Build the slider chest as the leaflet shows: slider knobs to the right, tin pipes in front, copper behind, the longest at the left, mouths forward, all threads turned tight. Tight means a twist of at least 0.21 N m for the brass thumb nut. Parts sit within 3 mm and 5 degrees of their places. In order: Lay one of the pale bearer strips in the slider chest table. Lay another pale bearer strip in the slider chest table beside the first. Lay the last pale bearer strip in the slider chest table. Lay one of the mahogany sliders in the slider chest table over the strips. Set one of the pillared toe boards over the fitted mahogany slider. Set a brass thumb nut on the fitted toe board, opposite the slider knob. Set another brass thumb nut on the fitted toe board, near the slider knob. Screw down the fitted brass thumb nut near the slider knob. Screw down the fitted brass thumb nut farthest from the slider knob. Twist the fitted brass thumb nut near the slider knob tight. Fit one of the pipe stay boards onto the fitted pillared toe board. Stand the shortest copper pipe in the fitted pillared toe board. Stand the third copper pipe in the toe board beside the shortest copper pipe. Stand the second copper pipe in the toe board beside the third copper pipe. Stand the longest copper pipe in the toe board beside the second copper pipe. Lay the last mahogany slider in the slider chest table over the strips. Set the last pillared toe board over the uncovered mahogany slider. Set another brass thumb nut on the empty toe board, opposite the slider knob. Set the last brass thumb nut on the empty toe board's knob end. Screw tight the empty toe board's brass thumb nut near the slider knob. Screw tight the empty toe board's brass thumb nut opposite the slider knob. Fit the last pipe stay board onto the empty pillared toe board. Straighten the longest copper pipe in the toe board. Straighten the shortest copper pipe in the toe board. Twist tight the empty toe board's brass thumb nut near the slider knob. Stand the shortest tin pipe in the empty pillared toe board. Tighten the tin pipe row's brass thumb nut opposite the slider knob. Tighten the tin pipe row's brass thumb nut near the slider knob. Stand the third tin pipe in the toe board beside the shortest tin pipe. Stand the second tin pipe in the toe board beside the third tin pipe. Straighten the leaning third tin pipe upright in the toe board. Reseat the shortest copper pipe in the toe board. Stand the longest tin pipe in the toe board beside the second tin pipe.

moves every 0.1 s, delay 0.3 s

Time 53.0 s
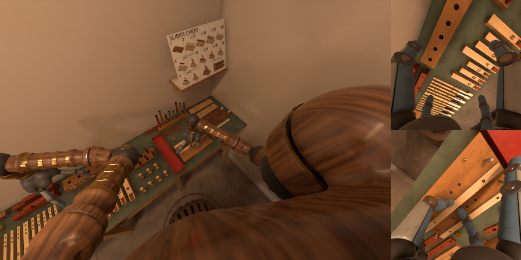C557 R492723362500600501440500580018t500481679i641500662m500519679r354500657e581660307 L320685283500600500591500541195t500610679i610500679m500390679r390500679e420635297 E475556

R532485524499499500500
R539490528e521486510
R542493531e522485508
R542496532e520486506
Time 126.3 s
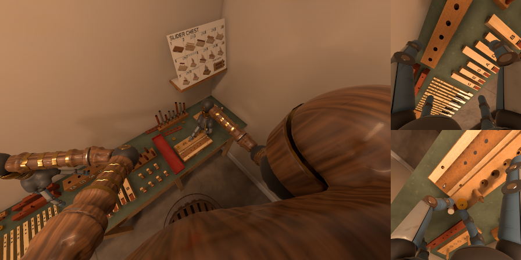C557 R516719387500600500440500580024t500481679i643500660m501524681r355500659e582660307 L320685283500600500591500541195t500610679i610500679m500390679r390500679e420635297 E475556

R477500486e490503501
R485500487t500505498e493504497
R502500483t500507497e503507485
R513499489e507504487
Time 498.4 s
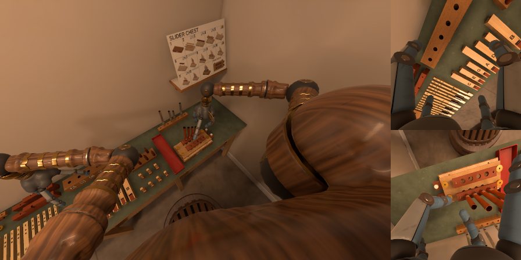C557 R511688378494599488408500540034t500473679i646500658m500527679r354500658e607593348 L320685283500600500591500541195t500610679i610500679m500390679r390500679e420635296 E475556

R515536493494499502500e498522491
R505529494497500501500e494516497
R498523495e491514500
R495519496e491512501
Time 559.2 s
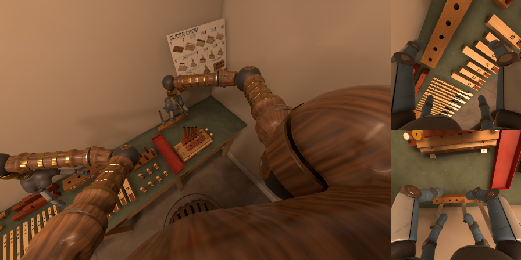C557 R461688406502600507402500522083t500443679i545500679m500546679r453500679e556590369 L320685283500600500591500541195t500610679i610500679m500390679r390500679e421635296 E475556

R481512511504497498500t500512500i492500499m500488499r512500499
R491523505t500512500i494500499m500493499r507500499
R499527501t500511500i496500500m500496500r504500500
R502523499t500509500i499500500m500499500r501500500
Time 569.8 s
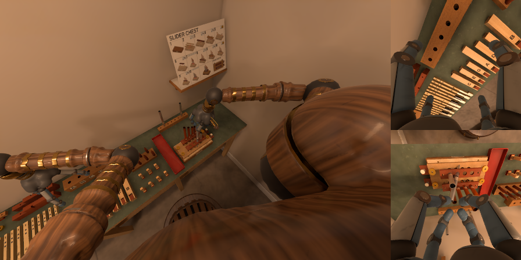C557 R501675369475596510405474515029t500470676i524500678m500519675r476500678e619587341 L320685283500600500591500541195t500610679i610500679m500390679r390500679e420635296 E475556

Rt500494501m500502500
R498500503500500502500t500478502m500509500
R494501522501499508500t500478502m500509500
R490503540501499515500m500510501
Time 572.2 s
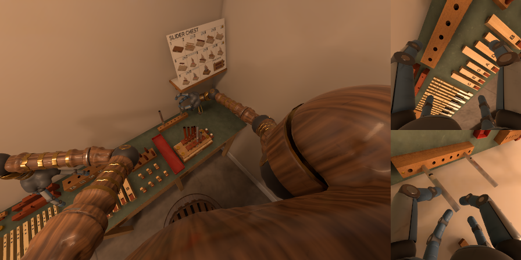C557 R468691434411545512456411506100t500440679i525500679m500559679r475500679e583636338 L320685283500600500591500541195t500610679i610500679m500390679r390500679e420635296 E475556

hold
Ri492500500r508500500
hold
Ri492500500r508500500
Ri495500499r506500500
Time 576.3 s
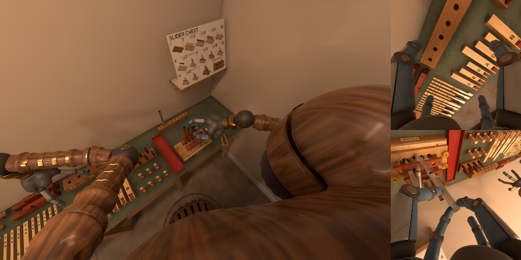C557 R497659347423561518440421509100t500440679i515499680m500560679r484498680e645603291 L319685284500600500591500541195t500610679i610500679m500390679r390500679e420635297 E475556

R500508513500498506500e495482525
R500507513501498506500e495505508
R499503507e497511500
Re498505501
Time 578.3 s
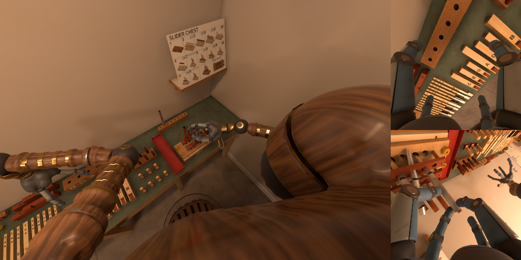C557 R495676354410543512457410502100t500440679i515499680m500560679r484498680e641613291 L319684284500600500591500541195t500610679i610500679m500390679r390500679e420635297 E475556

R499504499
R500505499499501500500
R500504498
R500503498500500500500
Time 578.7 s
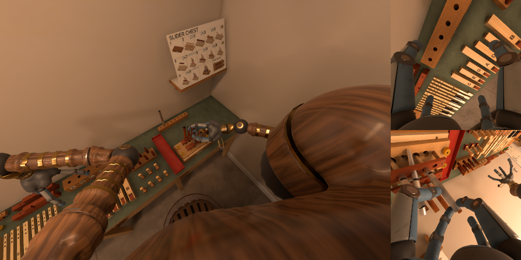C557 R495677354410543512457410502100t500440679i515499680m500560679r484498680e641613291 L319684284500600500591500541195t500610679i610500679m500390679r390500679e420635297 E475556

R500502499
R499501499
hold
hold
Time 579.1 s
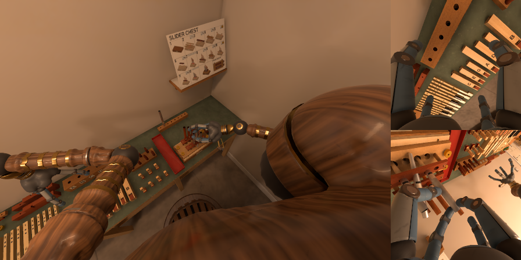C557 R495679354410543512457410502100t500440679i515499680m500560679r484498680e640615290 L319684284500600500591500541195t500610679i610500679m500390679r390500679e420635297 E475556

R500500499
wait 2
Ri508500501r492500501
hold
Ri508500500r492500500
Ri508500500r492500500
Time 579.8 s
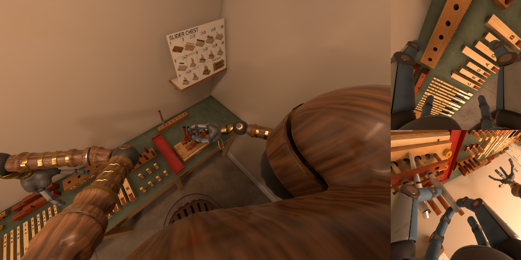C557 R495680354410543512457410503100t500440679i515500680m500560679r484499680e640615290 L319684284500600500591500541195t500610679i610500679m500390679r390500679e420635297 E475556

Ri504500499r497501499
Ri501500499r499501499
hold
hold
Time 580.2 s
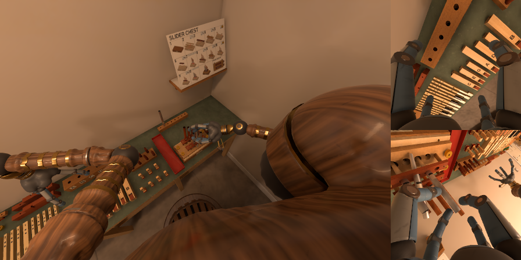C557 R495680354410543512457410503100t500440679i524500680m500560679r475499680e640615290 L319684284500600500591500541195t500610679i610500679m500390679r390500679e420635297 E475556

hold
Rt500483500m500515500
Rt500478501m500519501
Rt500483501m500519500
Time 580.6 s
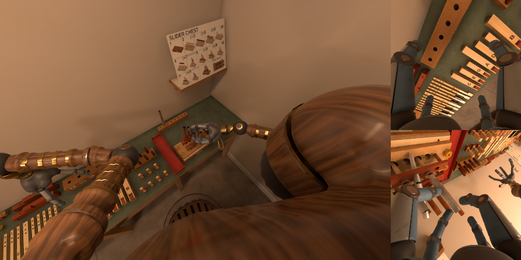C557 R495680354410543512457410503100t500440679i525500679m500560679r475500679e640615290 L319684284500600500591500541195t500610679i610500679m500390679r390500679e420635297 E475556

Rt500490502m500515500
Rt500492501
Rt500492501
Rt500491501
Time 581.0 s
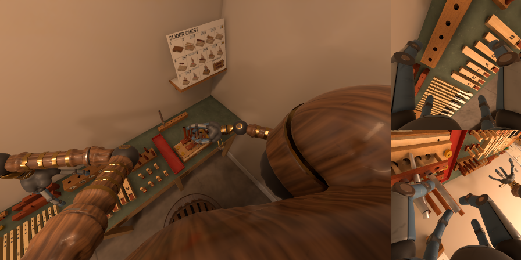C557 R495680354410543512457410503138t500420680i525500679m500578679r475500679e640615290 L319684284500600500591500541195t500610679i610500679m500390679r390500679e420635297 E475556

Rt500491500
Rt500491500
Rt500491499
Rt500491499
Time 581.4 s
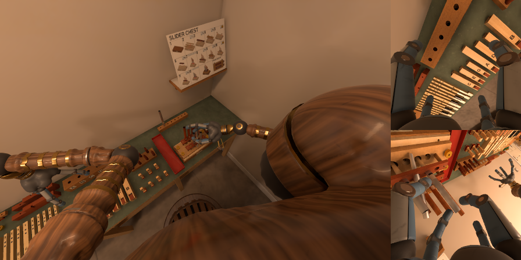C557 R495680354410543512457410503154t500411681i525500679m500585679r475500679e640615290 L319684284500600500591500541195t500610679i610500679m500390679r390500679e420635297 E475556

Rt500491499
R500498498t500492499
R500491498t500491498
R499482499t500491498e504484511
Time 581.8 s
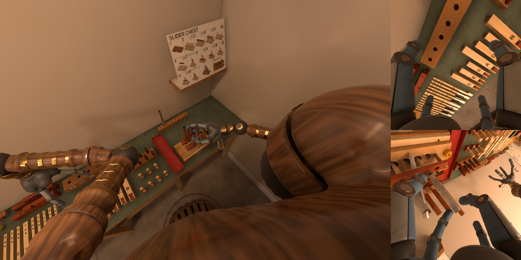C557 R495680354410543512457410503167t500398681i525500679m500585679r475500679e640615290 L319684284500600500591500541195t500610679i610500679m500390679r390500679e420635297 E475556

R499479500499501499500t500494498e505476517
R501483502497502498500e505471522
R503490507493504495500
R504495512489506493500
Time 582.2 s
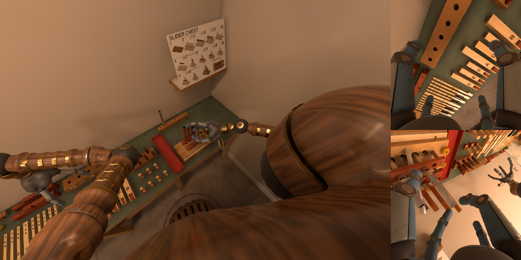C557 R495675354411543512457410503179t500386679i525500679m500585679r475500679e641612292 L319685284500600500591500541195t500610679i610500679m500390679r390500679e420635297 E475556

R504497515487507492500e489441554
R504499516487507491500e486449546
R504499515487507491500e484460537
R504500515487508491500e485473528
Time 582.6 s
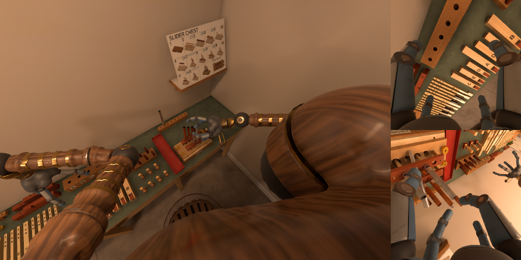C557 R496672357414550512451414515180t500385678i525500679m500585679r475500679e642592308 L319685284500600500591500541195t500610679i610500679m500390679r390500679e420635297 E475556

R503505515487508491500
R502510515487508491500
R501511516487507491500
R500512516488507491500
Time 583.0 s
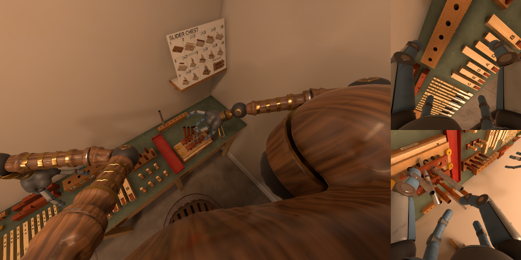C557 R499673365424565509443428540180t500385678i525500679m500585679r475500679e636574324 L319685283500600500591500541195t500610679i610500679m500390679r390500679e420635297 E475556

R500512516488507491500
R501511514488507491500
R501506507493505495500
R500501501498502498500
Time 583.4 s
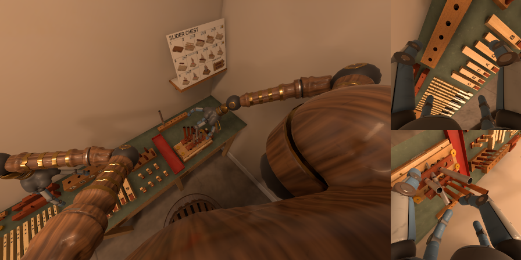C557 R500679372434575503441446559180t500385678i525500679m500585679r475500679e628569335 L319684283500600500591500541195t500610679i610500679m500390679r390500679e420635296 E475556

hold
hold
R502504499498495500500
R504509500495492501500
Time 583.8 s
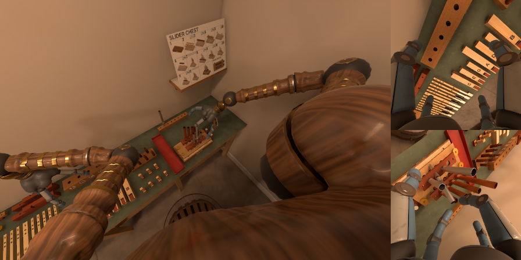C557 R501681375439579499441456568180t500385678i525500679m500585679r475500679e623567340 L319684283500600500591500541195t500610679i610500679m500390679r390500679e420635296 E475556

R502509499495494501500e499527498
R498507497497496500500e494513504
R496506496e493509505
R495506495e495506504
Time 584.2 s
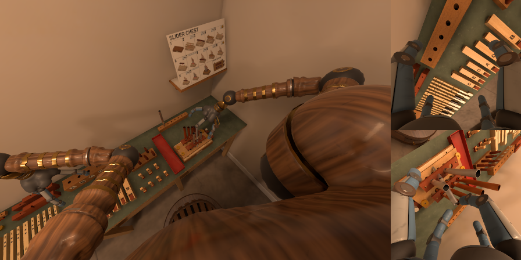C557 R502684376439579491437458565180t500385678i525500679m500585679r475500679e624574338 L319685283500600500591500541195t500610679i610500679m500390679r390500679e420635297 E475556

R495506496e494505505
R496505496e495505504
Re496503503
R499500499
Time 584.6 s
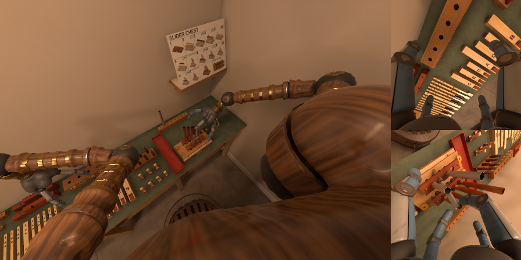C557 R500687374439579488435460564180t500385678i525500679m500585679r475500679e623578339 L319685283500600500591500541195t500610679i610500679m500390679r390500679e420635296 E475556

hold
hold
Ri492500500r508500500
hold
Ri492500500r508500500
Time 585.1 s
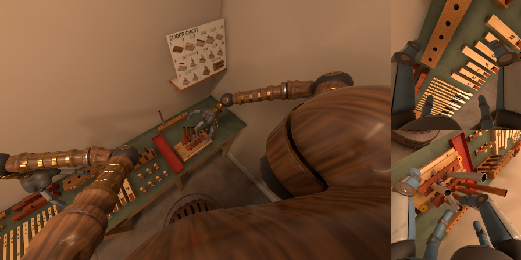C557 R500689374439579488435460564180t500385678i525500679m500585679r475500679e622579340 L319685283500600500591500541195t500610679i610500679m500390679r390500679e420635296 E475556

Ri495500499r506500500
hold
Ri495501499r504500499
Ri493501498r506500498
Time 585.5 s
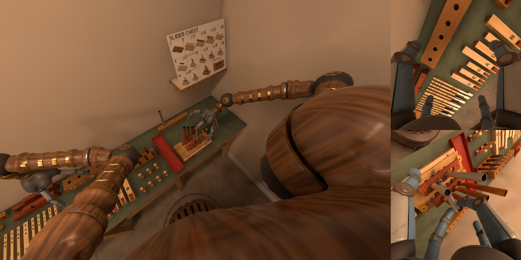C557 R500688374439579488435460564180t500385678i517500680m500585679r482500679e622579340 L319685283500600500591500541195t500610679i610500679m500390679r390500679e420635296 E475556

Ri491501497r507500497
Ri490501495r509500495
Ri489500494r510500494
Ri491500494
hold
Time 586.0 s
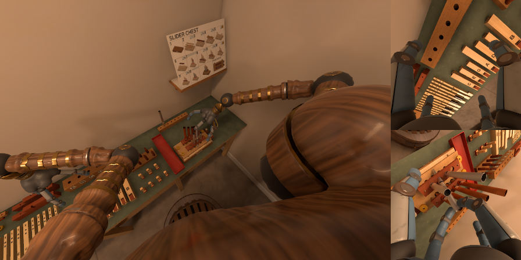C557 R500688374439579488435459564180t500385678i516500680m500585679r484500680e622579340 L319685283500600500591500541195t500610679i610500679m500390679r390500679e420635296 E475556

hold
R499496500
R499494501501500501500
R501493499503499502500
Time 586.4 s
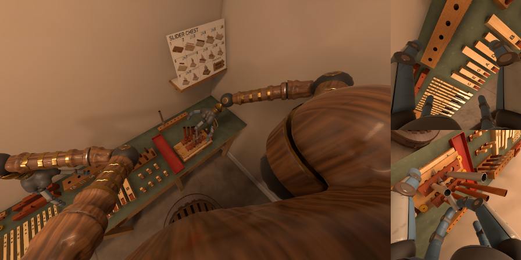C557 R500689374439579488435460564180t500385678i516500679m500585679r484500679e622579340 L319685283500600500591500541195t500610679i610500679m500390679r390500679e420635296 E475556

R502493496505498503500
R502492492508494505500
R502493489510491507500
R501494488511488507500e512519482
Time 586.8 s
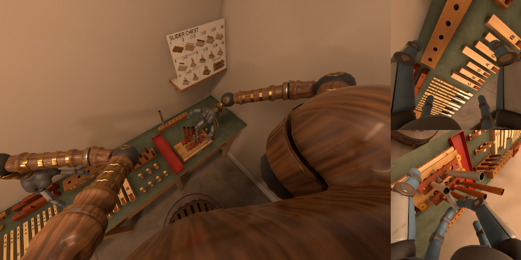C557 R500686374438578490435456562180t500385678i516500679m500585679r484500679e623579339 L319685283500600500591500541195t500610679i610500679m500390679r390500679e420635296 E475556

R499495488510486506500
R498495488510485504500
R497496488511484503500
R498496488510485504500
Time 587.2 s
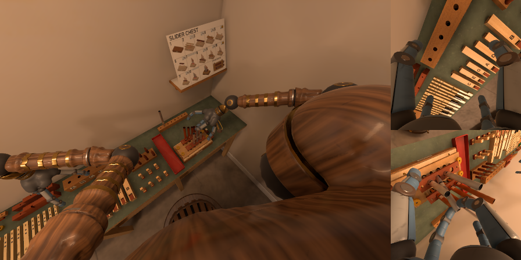C557 R500684370432573491432442544180t500385678i516500679m500585679r484500679e629584331 L319685283500600500591500541195t500610679i610500679m500390679r390500679e420635297 E475556

R500496487510487504500e504513490
R502496486511490504500e506505490
R502496485511493503500e508501489
R502497485512495502500e508501488
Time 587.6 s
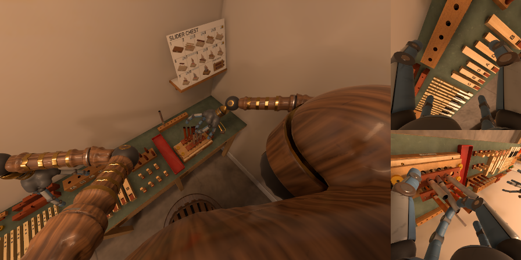C557 R500682365431571487428433518180t500385678i516500679m500585679r484500679e631591326 L319685283500600500591500541195t500610679i610500679m500390679r390500679e420635296 E475556

R502498486511496502500e508501488
R501498491507497502500e504500494
Re500501499
hold
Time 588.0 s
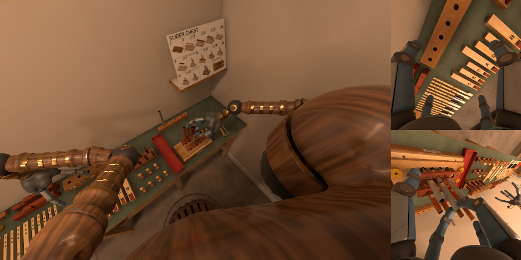C557 R501681360429570492430429498180t500385678i516500679m500585679r484500679e635591321 L319685283500600500591500541195t500610679i610500679m500390679r390500679e420635297 E475556

hold
R499502497500502500500
R499504496500504501500
R500505497
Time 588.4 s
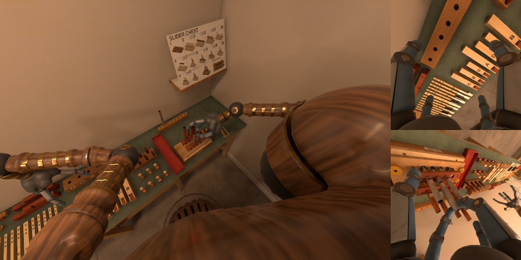C557 R501681359428569494431428494180t500385678i516500679m500585679r484500679e636591318 L319685284500600500591500541195t500610679i610500679m500390679r390500679e420635297 E475556

R500505498500502500500
R500506499
R499506499
hold
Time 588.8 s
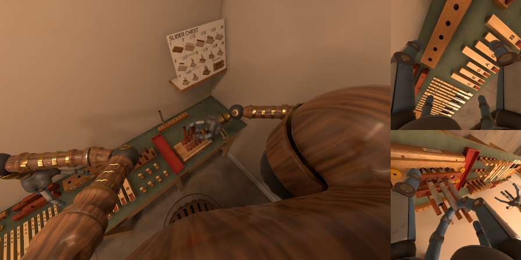C557 R501683358427569496431427497180t500385678i516500679m500585679r484500679e637593317 L319685284500600500591500541195t500610679i610500679m500390679r390500679e420635297 E475556

R500501499
R500501498
R500501498
hold
